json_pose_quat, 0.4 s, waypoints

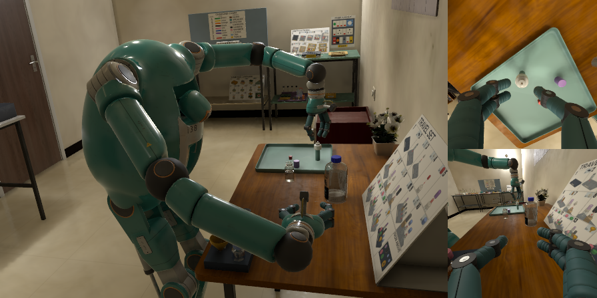R 524 -243 114, 1 99 -15, 100 -1 0, 48, tips 0 -33 145, 12 32 147, -12 32 146. L 486 347 107, 1 0 -100, -56 -83 -1, 37, tips 0 27 145, 12 -27 146, -12 -27 147. Base. Camera 627 -1092 587, -32 88 -34, 95 31 -8
{"right": {"position": [0.524, -0.243, 0.114], "rotation": [0.458, -0.541, -0.533, -0.461], "gripper": 0.048, "thumb": [0.000, -0.033, 0.145], "index": [0.012, 0.032, 0.147], "middle": [-0.012, 0.032, 0.146]}, "left": {"position": [0.486, 0.347, 0.107], "rotation": [0.002, -0.956, 0.293, -0.007], "gripper": 0.037, "thumb": [0.000, 0.027, 0.145], "index": [0.012, -0.027, 0.146], "middle": [-0.012, -0.027, 0.147]}, "base": [0.000, 0.000, 0.000]}

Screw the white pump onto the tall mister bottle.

{"right": {"position": [0.524, -0.243, 0.113], "gripper": 0.049, "index": [0.012, 0.033, 0.147], "middle": [-0.012, 0.033, 0.146]}, "left": {"position": [0.485, 0.345, 0.074], "rotation": [0.002, -0.956, 0.295, -0.006], "gripper": 0.028, "thumb": [0.000, 0.023, 0.145], "index": [0.012, -0.024, 0.146], "middle": [-0.012, -0.023, 0.146]}}
